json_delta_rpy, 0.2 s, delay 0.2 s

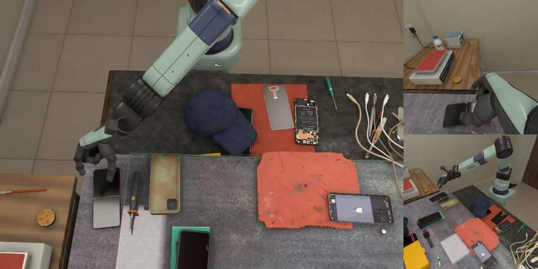R 560 -263 107, 66 -6 -75, -21 -97 -10, 37, tips 15 11 125, 15 83 125, 6 43 75, -10 40 67, -21 39 60. Camera 869 3 975, -44 -1 -90, -3 100 0

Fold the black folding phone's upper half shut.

{"arm": {"position": {"x": 14.4, "y": 3.4, "z": -19.9}, "rotation": {"roll": -0.5, "pitch": 0.6, "yaw": 2.0}}}
